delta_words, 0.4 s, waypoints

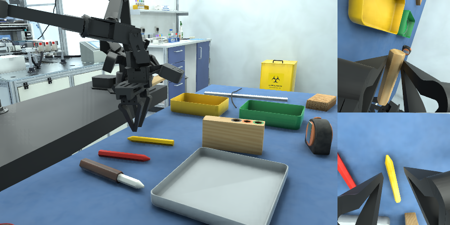R -76 231 652, 3 100 -4, 23 3 97, 34. L -28 155 846, 81 46 -36, 40 -88 -24, 22. Camera 1123, -1 30 95, 100 2 0

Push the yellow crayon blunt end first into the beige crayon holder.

R left 1 down 28 near 7 tipaway 1 cw 4 tipleft 1 close 1 L right 0 tipaway 0 close 10
